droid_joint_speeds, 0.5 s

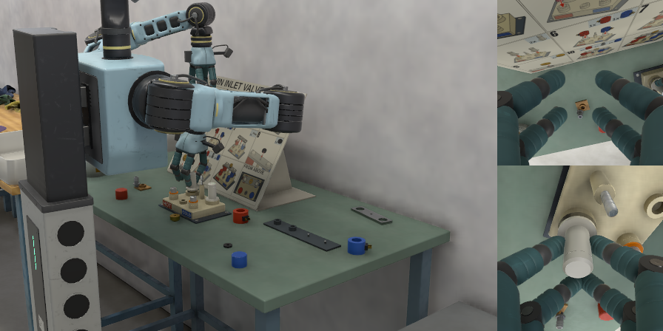R joints 82 2 -94 107 -95 77 74, 266 123 843, -12 18 -98, -86 -50 2, 15, tips 19 -18 131, 19 14 132, -19 7 130, -19 -4 130. L joints 114 69 -90 114 -73 106 -52, 402 284 1033, 0 0 -100, -17 -99 0, 24, tips 19 20 131, 19 -20 131, -19 -19 131, -19 19 131. Torso joints 623. Base. Camera -462 -1439 1354, 49 83 -27, 86 -51 -1

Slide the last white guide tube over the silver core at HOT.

[-0.02, 0.00, -0.02, -0.02, -0.02, -0.02, -0.01, 1.00, 0.000, 0.000, 0.000, 0.000, -0.001, -0.002, 0.000, 0.000, 0.000, 0.000, 0.000, 0.000, 0.00, 0.00, 0.00, 0.00, 0.00, 0.00, 0.00, 0.79, 0.000, 0.000, 0.000, 0.000, 0.000, 0.000, 0.000, 0.000, 0.000, 0.000, 0.000, 0.000, 0.000, 0.000, 0.000, 0.000]
